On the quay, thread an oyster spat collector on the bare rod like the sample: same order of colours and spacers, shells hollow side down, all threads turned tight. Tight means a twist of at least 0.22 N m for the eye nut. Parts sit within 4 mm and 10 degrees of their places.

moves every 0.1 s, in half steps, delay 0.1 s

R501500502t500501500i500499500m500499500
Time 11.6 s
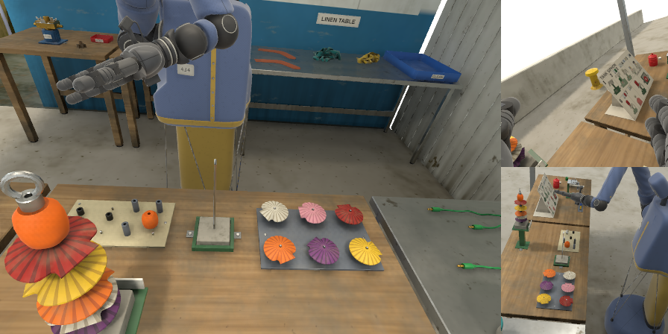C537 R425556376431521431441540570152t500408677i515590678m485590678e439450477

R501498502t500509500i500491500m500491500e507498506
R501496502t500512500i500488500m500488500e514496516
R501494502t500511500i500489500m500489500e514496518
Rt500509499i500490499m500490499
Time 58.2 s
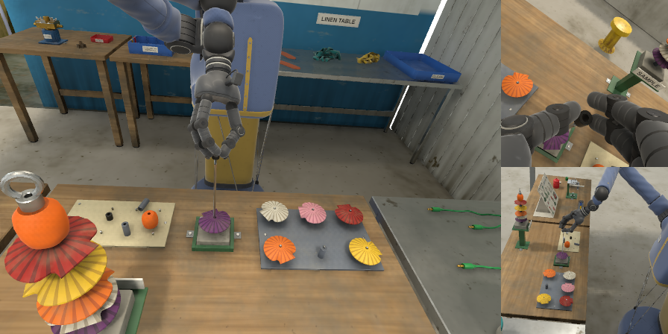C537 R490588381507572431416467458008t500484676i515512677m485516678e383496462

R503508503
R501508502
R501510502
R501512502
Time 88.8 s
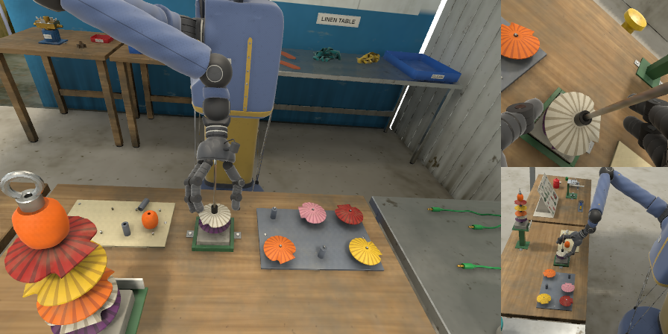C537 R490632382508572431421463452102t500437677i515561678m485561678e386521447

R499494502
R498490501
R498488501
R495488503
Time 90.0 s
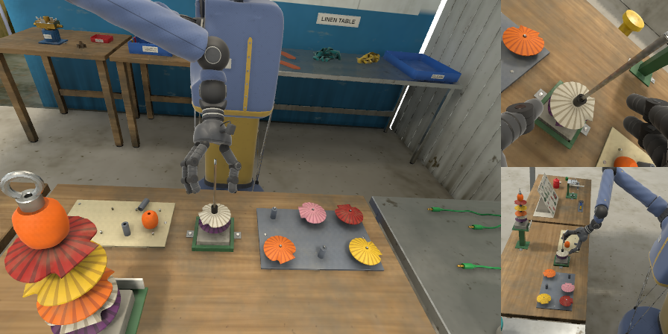C537 R487624390508572431421463452102t500437677i515561678m485561678e383514451

R553506545500500492500
R575520530501500488500e556508475
R588528504502500486500e556522469
R588530479500500484500e544540466
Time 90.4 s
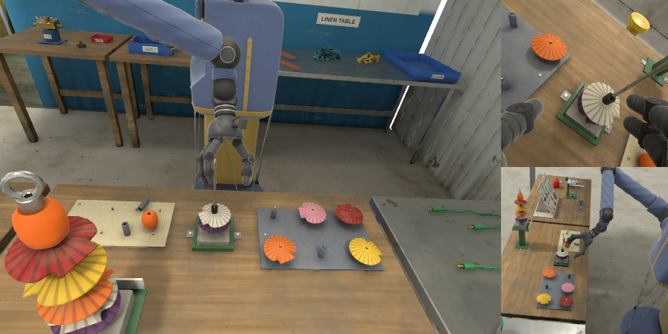C537 R499625400513571431418468452102t500437677i515561678m485561678e391513449

R585530458501500482500e525554467
R581528442501498482500e516560471
R575524433499498481500e507562475
R572522430499498481500e504564476
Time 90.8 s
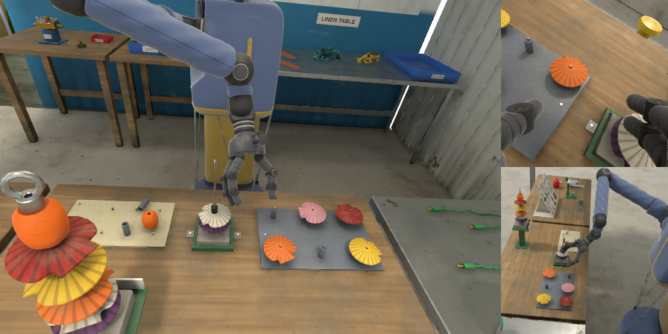C537 R515631391520570432415478452102t500437677i515561678m485561678e400523442

R568522429500498484500e507558479
R561520431499498487500e517548482
R547512446498498491500
R534508463
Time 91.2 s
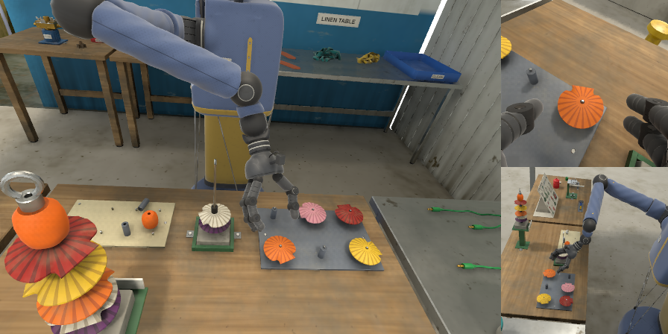C537 R531636374529568432414488451102t500437677i515561678m485561678e404533437

R517504482
R505502495
hold
hold
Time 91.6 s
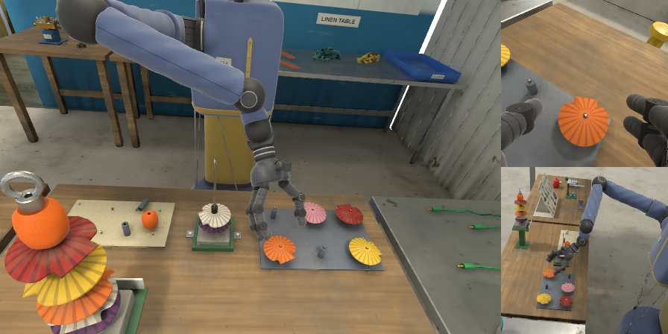C537 R534637371530567432414489451102t500437677i515561678m485561678e407536436

R502514494
R504528486
R505542481
R504548478
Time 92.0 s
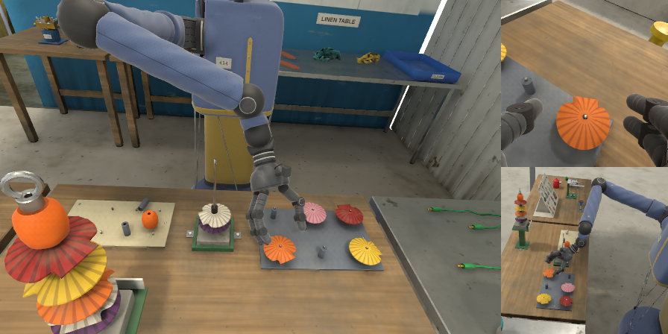C537 R535641369530567432414489451102t500437677i515561678m485561678e407539435

R504550486
R502540494
R502530499
R502522501
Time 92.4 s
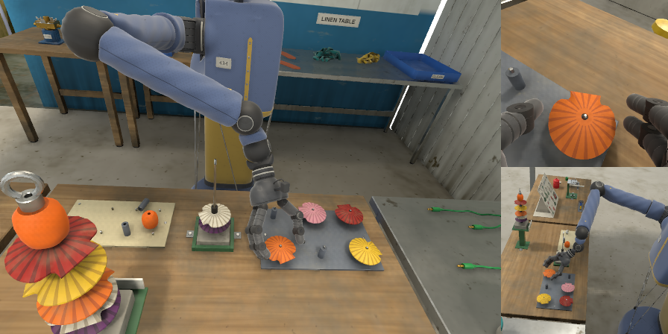C537 R535650366530567432414489451102t500437677i515561678m485561678e408545433

hold
R501502502
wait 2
Rt500511500i500491500m500492500
Rt500514500i500487500m500489500
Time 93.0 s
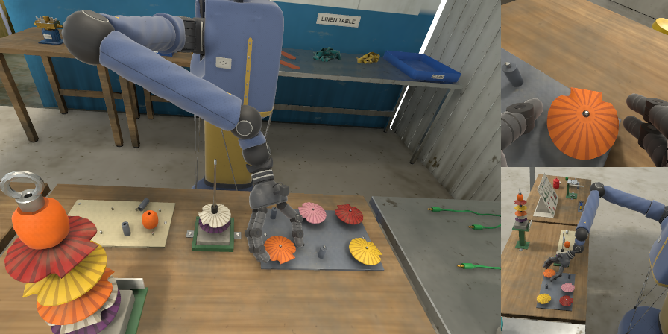C537 R535652366530567432414489451102t500437677i515561678m485561678e408547433

Rm500489500
Ri500495500m500495500
Rt500493500m500499500
Rt500496500i500498500m500496500
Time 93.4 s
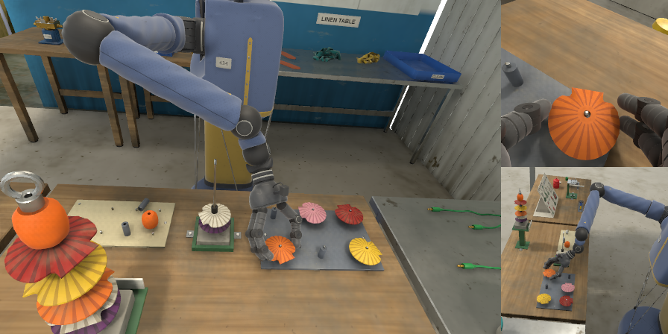C537 R535652366530567432414489451081t500448677i515549678m485554678e408547433

Rt500501500i500496500m500494500
Rt500509499i500491499m500490499
R501494502
R501484502t500509499i500493499m500490499
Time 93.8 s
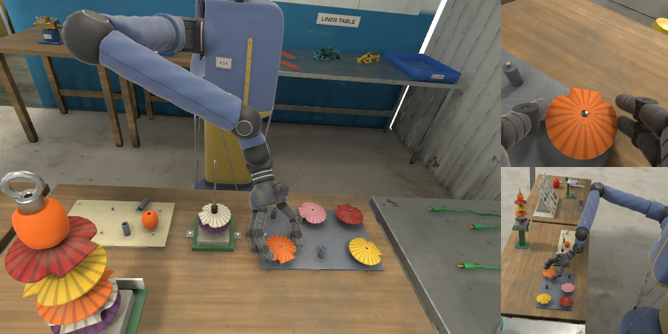C537 R535652366530567432414489451082t500445677i515547678m485551678e408547433

R501468502t500509499i500495500m500488499
R501452502i500496500m500487499
R497432503e495452511
R492412506500502500500t500508500m500488499
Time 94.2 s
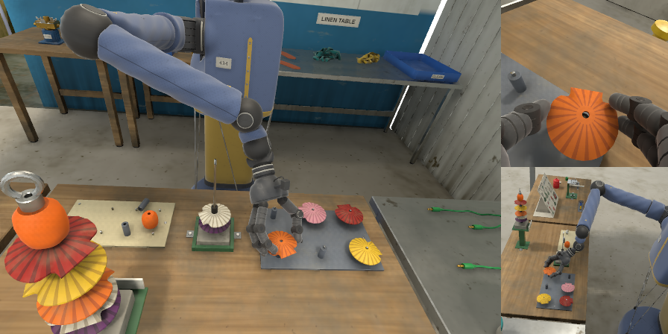C537 R535646366530567432414489451075t500448676i515538677m485551678e407543434

R483398508499504502500t500507500m500489499
R477400510499504502500i500501500
R470400513500504500500t500506500
R461406517502506501500m500490500
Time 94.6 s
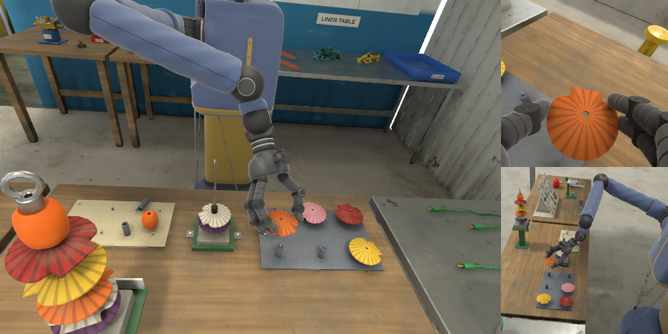C537 R531625367529567431413488453075t500447676i515537677m485551678e404530438

R453406521500506500500
R449412522499506502500t500507499m500488499e458440537
R442416524499506502500t500508500e455442540
R440420526i500499501e448450542
